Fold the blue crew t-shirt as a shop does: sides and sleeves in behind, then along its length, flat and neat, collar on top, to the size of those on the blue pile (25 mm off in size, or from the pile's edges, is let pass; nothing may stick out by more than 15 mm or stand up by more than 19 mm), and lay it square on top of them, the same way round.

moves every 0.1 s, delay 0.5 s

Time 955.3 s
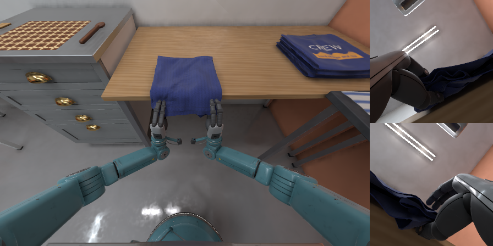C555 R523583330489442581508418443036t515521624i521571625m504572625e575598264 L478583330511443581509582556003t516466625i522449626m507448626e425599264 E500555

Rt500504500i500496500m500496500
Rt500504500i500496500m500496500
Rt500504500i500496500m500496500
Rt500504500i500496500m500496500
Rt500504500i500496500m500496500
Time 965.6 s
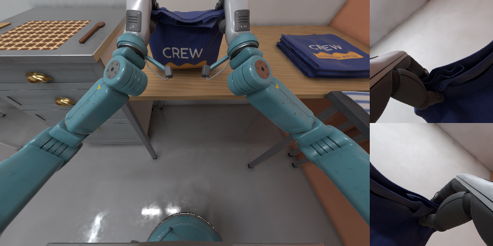C555 R523524362486517598498402517003t516533626i521551626m507552626e589574282 L478524362514517597497598483003t516467625i521450626m506448626e412576283 E500555

hold
R500499500
R500496499e496500498 L500496499e504501498
R500490499e489504494 L500490499e512503493
R500484498e483503490 L500484498e517501489
R500479498501500500500e481497488 L500479498501500500500e519495487
R500475498e481491488 L500475498e519489488
R500471499e480487490 L500471499e519485490
R500474500e483485491 L500474499e516483491
R500478500e487484491 L500478500e513483491
R500480499e489483491 L500480500e511483491
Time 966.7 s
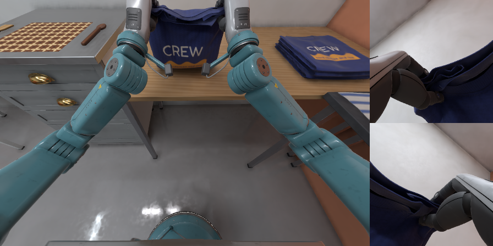C555 R523523363486517598498401517003t516533626i521551626m507552626e583578281 L478523364515517597497599483003t516467625i521450626m506448626e418580282 E500555

R500481500e490483491 L500480500e510482491
R499479500e489482492 L500480499e510481491
R500480500e490482491 L500481500e510481491
R500480500e490481492 L500480500e510480492
R500480500e490481492 L500479500e510479493
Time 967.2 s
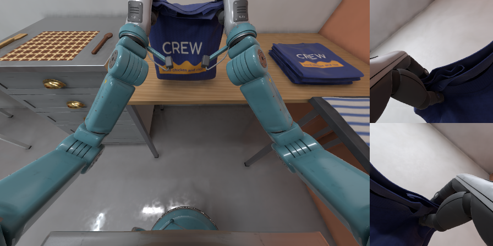C555 R523522370486517598498401517003t516533626i521551626m507552626e575582283 L478522370515516598497599484003t516467625i521450626m507448626e426584283 E500555

R500479500e489480493 L500479500e510479493
R500479500e490480492 L500480500e510479492
R500480500e489479492 L500479500e510479492
R500480501e489479492 L500480501e511478492
R500480501e488479492 L500480501e511478492
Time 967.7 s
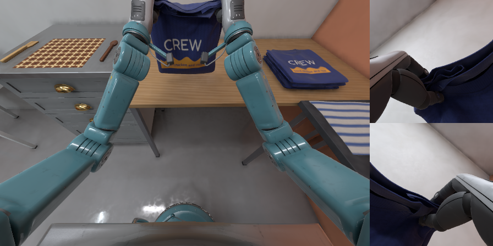C555 R523523376486517598498401516003t516533626i521551626m507552626e570584284 L478522376515516598497599484003t516467625i521450626m506448626e431585285 E500555

R500479501e488479492 L500480501e512478492
R500482501e487480492 L500482501e513479492
R500487501499500500500e486483490 L500486501499499500500e513481490
R500493501e487489491 L500492501e512488492
Re490496495 L500497501e509496495
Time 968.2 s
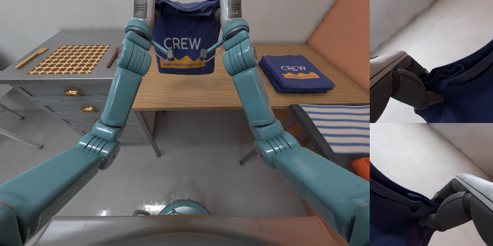C555 R523524382486517598498401517003t516533626i521551626m507552626e564585286 L478523382515516598497599484003t516467625i521450626m506448626e437585286 E500555

Le504501499
L500500501
hold
R500498499
hold
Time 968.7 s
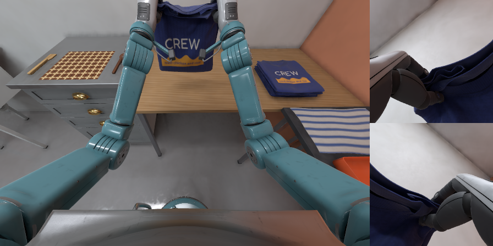C555 R523527386486517597498402517003t516533626i521551626m507552626e558588286 L478526387514517598497599483003t516467625i521450626m507448626e443588286 E500555

hold
hold
hold
hold
hold
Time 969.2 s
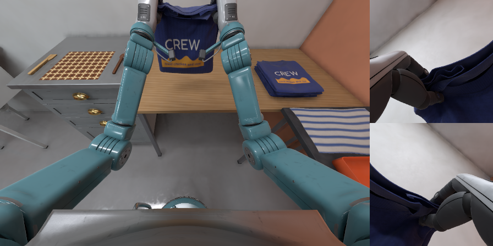C555 R523526386486517597498402517003t516533626i521551626m507552626e557588286 L478526387514517598497599483003t516467625i521450626m506448626e443588286 E500555

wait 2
E496499
E477490
E446476
E412461
E387450
E377445
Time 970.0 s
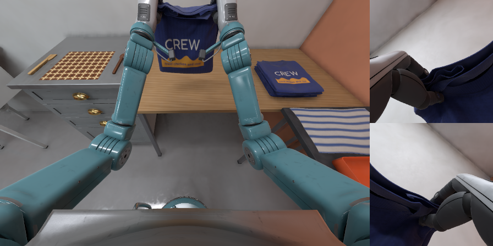C555 R523526386486517597498402517003t516533626i521551626m507552626e557588286 L478526387514517598497599483003t516467625i521450626m506448626e443588286 E500555

E384449
E408459
E443475
hold
hold
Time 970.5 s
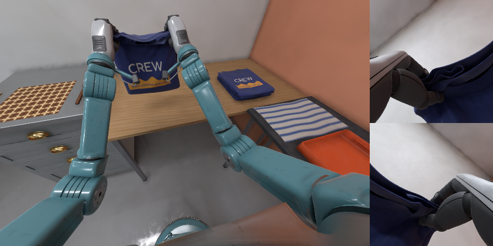C545 R463530382450517585492402515003t516533626i521551626m507552626e533591302 L421530365476517595504599483003t516467625i521450626m507448626e427591259 E478545

hold
hold
hold
hold
R502500500500500499500 L503500499
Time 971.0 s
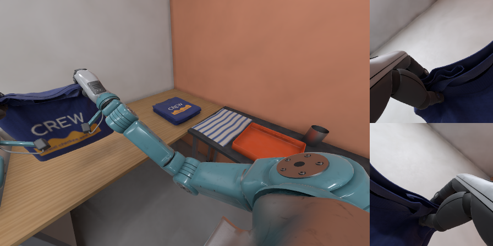C535 R407533355422517559487402511003t516533626i521551626m507552626e503595308 L375533323441517579510599486003t516467625i521450626m506448626e421595228 E455535

R503500499500499498500 L506500497499499499500e499501497
R504500499499498498500 L508500496e498501496
R505500498499497499500 L508500496499498499500e499501497
R506500498499497499500 L508500495499497498500e499502498
R506500499499498498500 L509499495498497498500e499501498
R506499499500498498500 L510500495498498498500e499501498
R507499498500497498500 L511500494499498499500e500501498
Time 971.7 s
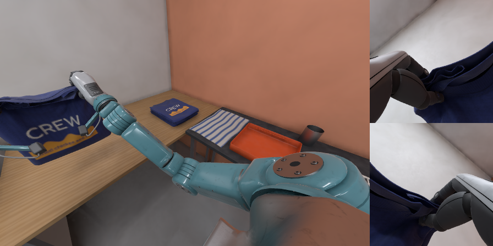C535 R407534354421519558485402511003t516533626i521551626m507552626e504594310 L376534322440518578511598485003t516467625i521450626m506448626e421595226 E455535

R507500498499496498500 L511500494499497499500e500502498
R507500498499496498500 L512500494498497498500e500501499
R507500498499497497500 L512500494498497498500e500500500
R508500498499497497500 L513500494498497498500e500500500
R508500498499496497500 L513500494498496498500e498498500
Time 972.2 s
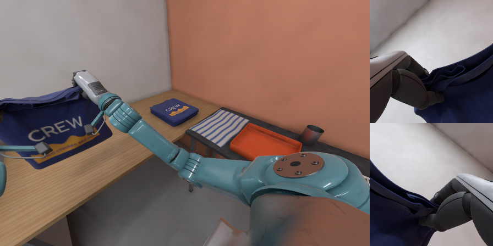C535 R410534353419522554481402512003t516533626i521550626m507552626e509594315 L381534319438522575515598484003t516467625i521450626m507448626e421596225 E455535

R508500498499496497500 L514500494498496498500e495497500
R508500497499496498500 L514500493498497498500e493495500
R508500497498496498500 L514500493498497497500e492495500
R508500497498496497500 L515500493498496497500e493493502
R509500497499496497500 L515500493498496498500e493492503
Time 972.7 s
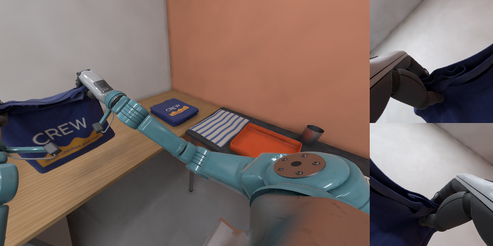C535 R414534352417526549476404512003t516533626i521550626m507552626e516591322 L387534316434526571519596482003t516467625i521450626m507448626e421596225 E455535

R509501497499496497500 L515500493498496498500e493492503
R508501497499496497500 L514500493498497498500e494491504
R508500497499496497500 L515500494498497497500e494490505
R508500497499496497500 L515500494497496497500e494489507
R508500497499496497500 L514500494497496498500e495488507
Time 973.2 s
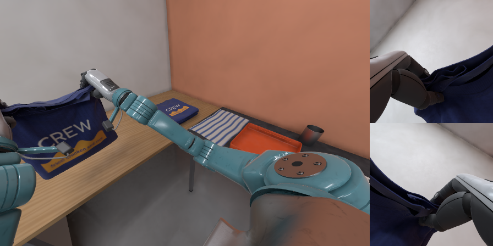C535 R418534350415532542471405513003t516533626i521550626m507552626e523588327 L395534312431531565524595480003t516467625i521450626m507448626e417593225 E455535

R508500497499496497500 L514500494498497498500e496489507
R507499497499496497500 L514500494498497498500e500492508
R507500497498496497500 L514500494498497498500
R507500498498497498500 L513500495498497498500
R507500497499497498500 L512500495498497498500
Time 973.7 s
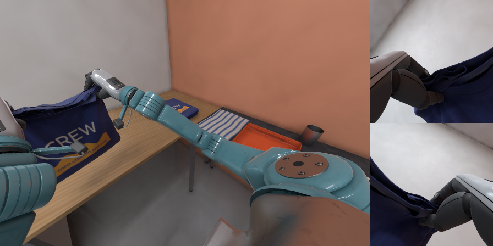C535 R423535348414537535465407512003t516533626i521550626m507552626e531584332 L402535308428537559530593478003t516467625i521450626m507448626e414588228 E455535

R506500497499496498500 L512500495498497498500e506495510
R506500498499497498500 L511500495499497498500e502492509
R506500498499497498500 L511500496499497498500e501491508
R505500497499497498500 L510499496499497498500e501491508
R505500498500497498500 L509500496498497498500e501491507
